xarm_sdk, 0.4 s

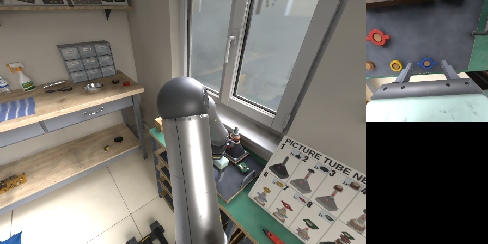R 316 -313 44, 0 0 -100, -100 0 0, 74. Camera 3 97 681, 65 -50 -57, -61 -80 0
arm.set_servo_cartesian([316.1, -313.4, 44.2, 179.8, 0.1, -89.9])
arm.set_gripper_position(576)

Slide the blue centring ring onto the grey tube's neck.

arm.set_servo_cartesian([316.1, -313.6, 36.7, 179.9, 0.1, -89.9])
